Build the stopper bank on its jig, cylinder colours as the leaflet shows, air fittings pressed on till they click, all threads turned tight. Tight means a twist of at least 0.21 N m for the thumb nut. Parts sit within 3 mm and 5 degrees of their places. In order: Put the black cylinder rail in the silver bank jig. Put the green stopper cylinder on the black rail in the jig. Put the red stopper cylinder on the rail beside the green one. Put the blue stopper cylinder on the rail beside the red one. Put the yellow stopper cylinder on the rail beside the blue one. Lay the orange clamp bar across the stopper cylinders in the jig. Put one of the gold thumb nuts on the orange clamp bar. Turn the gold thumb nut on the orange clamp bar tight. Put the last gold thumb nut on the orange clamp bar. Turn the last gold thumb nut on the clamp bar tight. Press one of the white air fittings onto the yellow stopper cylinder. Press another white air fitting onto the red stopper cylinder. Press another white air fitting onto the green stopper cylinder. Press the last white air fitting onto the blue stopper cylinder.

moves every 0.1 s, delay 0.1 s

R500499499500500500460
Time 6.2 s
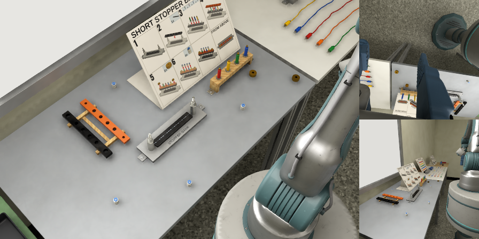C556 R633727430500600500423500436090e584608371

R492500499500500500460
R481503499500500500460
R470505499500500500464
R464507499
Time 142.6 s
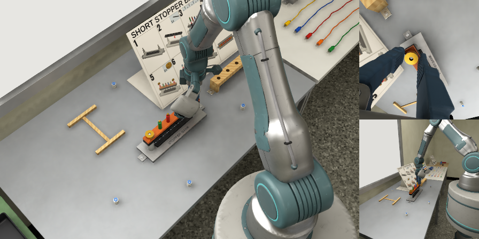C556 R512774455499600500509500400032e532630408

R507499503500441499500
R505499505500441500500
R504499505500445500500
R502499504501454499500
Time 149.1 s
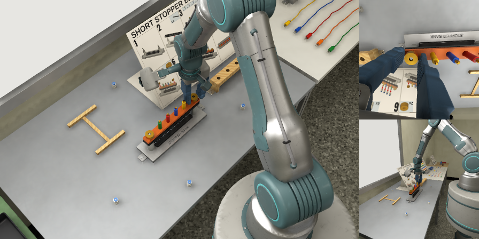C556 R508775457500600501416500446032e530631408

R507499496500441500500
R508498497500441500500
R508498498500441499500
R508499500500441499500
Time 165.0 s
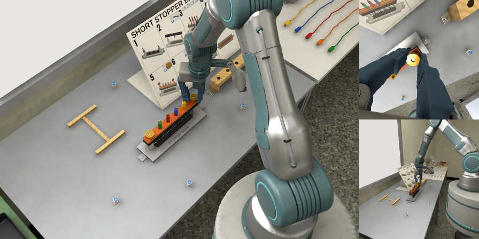C556 R515776458500600500599500485025e534632410

R496499493500556501500
R495499493500558501500
R494499495500558501500
R493499496500558501500
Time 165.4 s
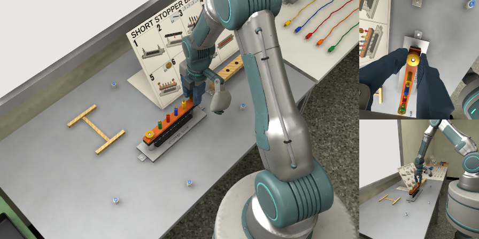C556 R513776456500600500559500419025e533631409

R493499497500558501500
R493499498500558501500
R493499500501558501500
R493499501501558501500
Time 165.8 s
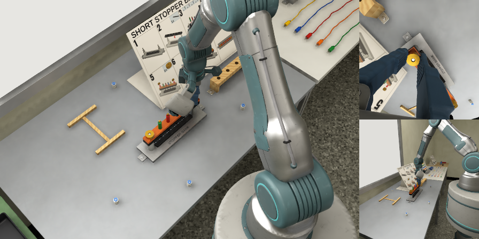C556 R511776456500600500476500403025e531632409

R494499502501559501500
R495499503501559501500
R496499504501558501500
R497499505501558500500
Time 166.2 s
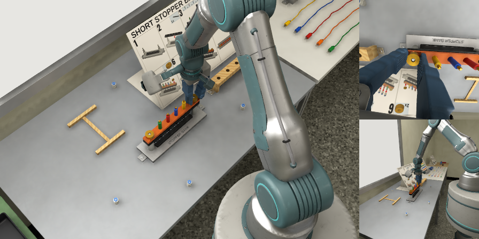C556 R509776457500600499410500456025e530633409

R499499504501554500500
R499499504501547500500
R500499502501536500500
R500499501501525500500
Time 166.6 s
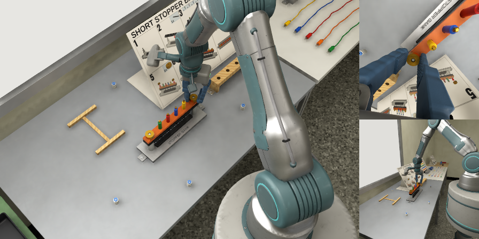C556 R508776460499600499405500531025e530634410

R500499501500515500500
R500499500500507500500
hold
hold
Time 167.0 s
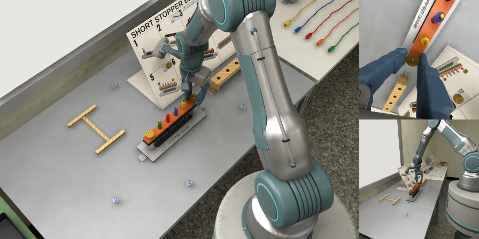C556 R508776460499600500415499553026e531634411

R500499499500501499510
R500499499500501499504
hold
hold
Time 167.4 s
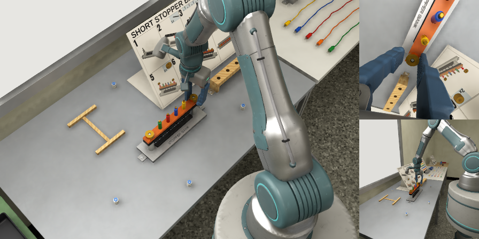C556 R508776460500600500415500553036e530634411

hold
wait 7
R500493499
R499486499
R499476499
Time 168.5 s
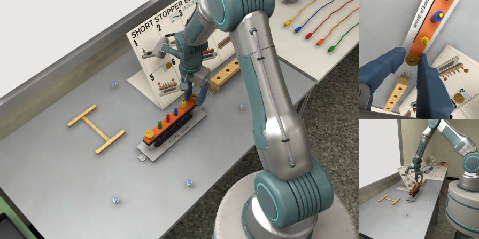C556 R508775460500600499415500553030e530633410

R502471499501498500497
R513473500500489500500
R527481501500479500500
R539499502500470500500
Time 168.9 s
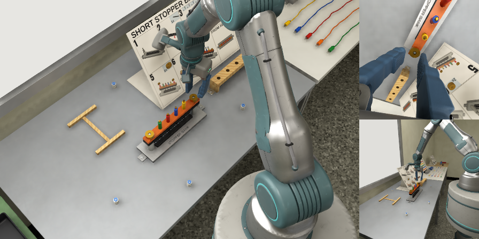C556 R510765460500600500412500548030e534627405

R545515502500463500500
R547524501499459500500
R547523501500457500500
R547523501501457499500
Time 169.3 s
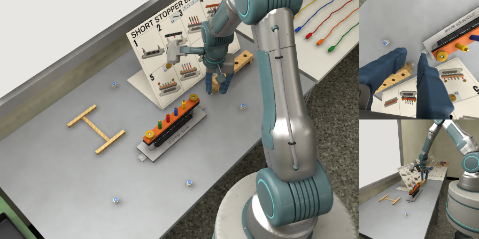C556 R528769462499600500400499498027e543628408

R546523501501459499500
R541523500500465499500
R535522500500473499500
R522518500500482499500
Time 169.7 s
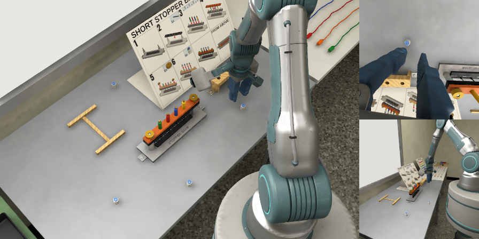C556 R547780462499600500418499443027e553633416

R510513499500490500500
R502506499500496500500
R501501499501499499500
R500499499
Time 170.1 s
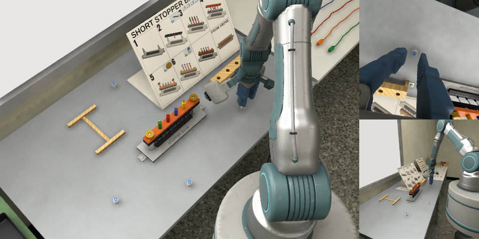C556 R554786463499600500430499428027e556637420

hold
hold
R500504500
R500510500
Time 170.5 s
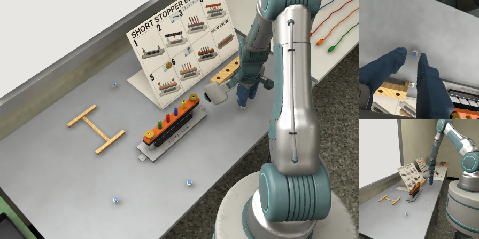C556 R554786463500600500430500428027e556637420

R500517500
R500519500
R500517499
R500512498
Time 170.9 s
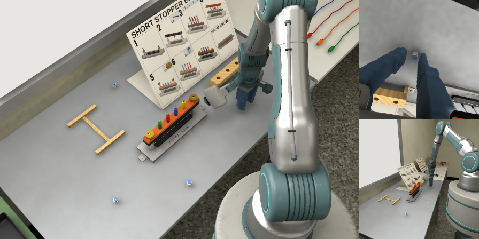C556 R554793463500600500430500428027e556642424

R501507499
R502503500
R501500501
R500499500
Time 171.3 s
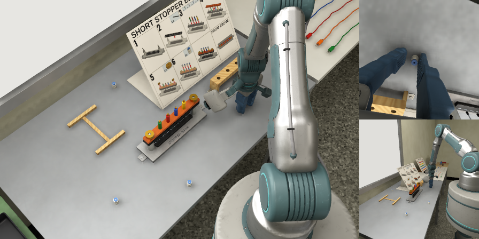C556 R554797463500600500430500428027e556646426

hold
R500499499500500500473
hold
hold
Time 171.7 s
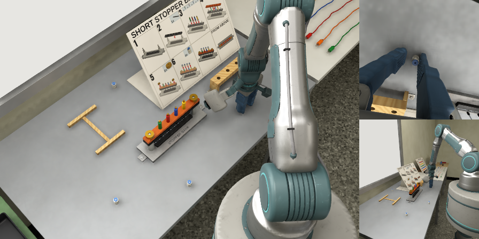C556 R554797464500600500430500428026e556646426

hold
hold
hold
R500492498499499500500
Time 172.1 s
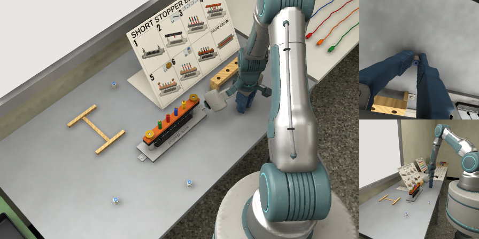C556 R554797464500600500430500428013e556646426

R500485498498497500500
R498475497496492500500
R494469496494485500500
R482463493493475500500
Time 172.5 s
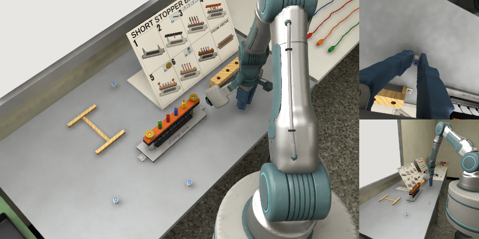C556 R554790463500600496437497423013e556642424

R469462489493467501500
R458467487494462501500
R453473485494460501500
R451477485494458501500
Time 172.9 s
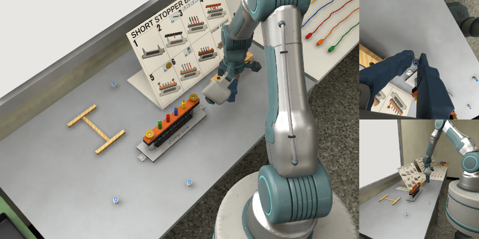C556 R540776459503599488482489402013e549634416

R451476485494458501500
R451476484493460501500
R451476485494463500500
R454479485495469500500
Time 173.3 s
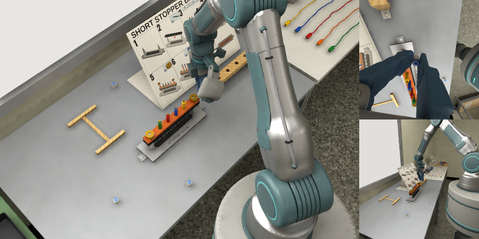C556 R519766453511598483541480411013e535630409

R459483486496475500500
R472493489497483501500
R485502493498491501500
R495504496499496501500
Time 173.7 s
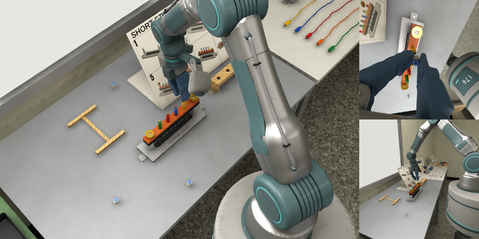C556 R503761448517597483567476430013e525629403

R499501498500499500500
hold
hold
R503501501
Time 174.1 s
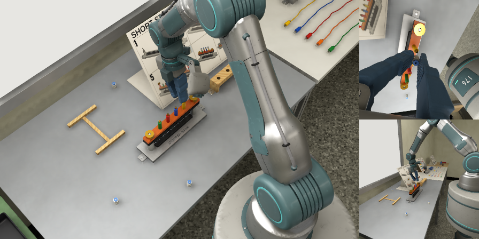C556 R503762448517597482569475432013e524630404

R505503503500500499500
R505505503
R503506501
R502505499
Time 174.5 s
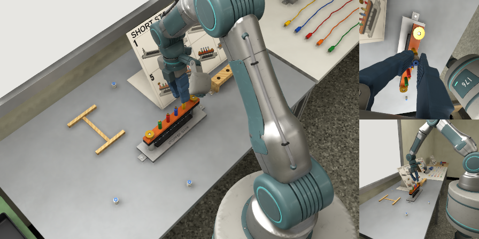C556 R504764449518597482569475432013e524631405

hold
R501500498
R501500498
R502500498
